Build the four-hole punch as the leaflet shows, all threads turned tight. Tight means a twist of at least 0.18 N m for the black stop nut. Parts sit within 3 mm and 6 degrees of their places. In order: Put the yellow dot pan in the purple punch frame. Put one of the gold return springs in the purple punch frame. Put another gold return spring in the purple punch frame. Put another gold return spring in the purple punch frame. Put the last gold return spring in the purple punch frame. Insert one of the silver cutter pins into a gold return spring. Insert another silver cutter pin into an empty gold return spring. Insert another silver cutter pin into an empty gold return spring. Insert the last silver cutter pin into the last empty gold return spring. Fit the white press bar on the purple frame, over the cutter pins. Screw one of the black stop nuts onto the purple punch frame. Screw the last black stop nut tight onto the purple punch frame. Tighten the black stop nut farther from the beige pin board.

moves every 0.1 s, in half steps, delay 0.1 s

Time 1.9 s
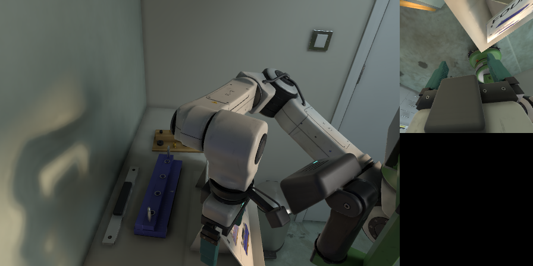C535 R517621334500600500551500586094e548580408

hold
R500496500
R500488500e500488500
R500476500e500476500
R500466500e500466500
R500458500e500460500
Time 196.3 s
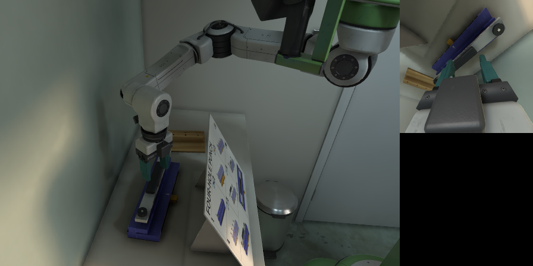C535 R476651414499600500441500419061e520570479

R517482563501430498500
R513488542500450500500
R506494522500474500500
hold
hold
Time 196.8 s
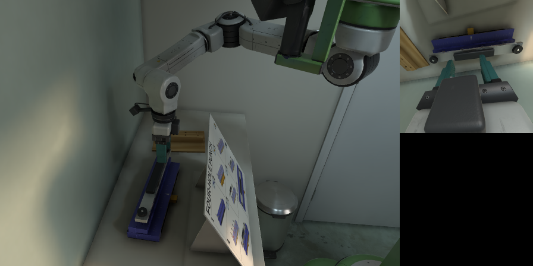C535 R480648428500600500493500400061e529567491

hold
hold
hold
hold
hold
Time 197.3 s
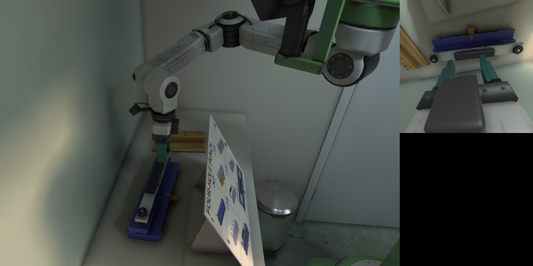C535 R480648428500600500493500400061e528567491

hold
hold
hold
hold
hold
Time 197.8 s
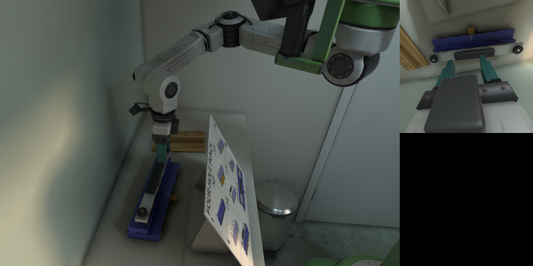C535 R480648428500600500493500400061e528567491

done
